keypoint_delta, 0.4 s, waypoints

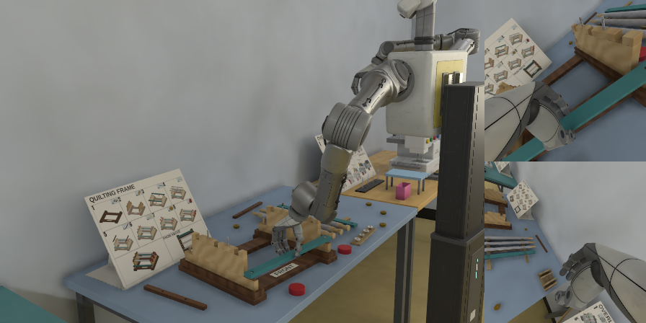R 583 205 2309, 1 100 0, -100 1 9, 31, tips 15 27 134, 25 74 136, 6 74 136, -11 74 131. L 144 649 1471, 9 99 -8, 70 -12 -71, 26, tips 15 -27 134, 25 -69 135, 7 -69 135, -11 -68 131. Base. Camera 739, -1 22 98, 100 3 0

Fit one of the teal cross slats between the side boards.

R500500500505500499496500500t500499500i500500500m500499500 L500508499490502512510498491t500483496i499510497m500504498r500504499 B500500500
